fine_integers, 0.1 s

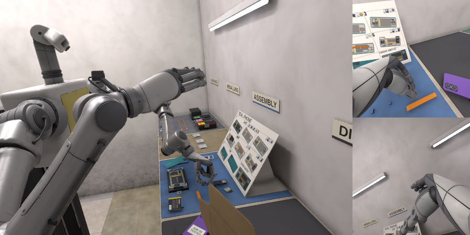R 508 -223 552, 36 90 -24, 88 -24 41, 104, tips 9 -10 133, 25 112 135, 7 113 135, -11 113 131. L 571 32 68, -5 -44 -89, -100 -3 7, 0, tips 18 -42 123, 19 -61 125, 7 -47 73, -11 -45 65. Base. Camera 512 -777 628, -4 96 -28, 99 0 -13
50761,-22284,55233,-14932,-15720,-15786,10370,876,-995,13308,2490,11223,13492,654,11267,13535,-1139,11307,13135,57096,3203,6750,19850,-18961,3894,0,1821,-4226,12304,1912,-6051,12488,713,-4706,7253,-1069,-4467,6461,0,0,0

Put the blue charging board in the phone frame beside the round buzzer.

50760,-22286,55236,-14941,-15714,-15784,10370,877,-993,13308,2491,11221,13493,655,11266,13535,-1140,11305,13136,52105,6113,6908,18622,-19689,3522,0,1917,-4784,12074,2007,-5438,12229,705,-4703,7314,-1067,-4470,6453,3,-10,-1
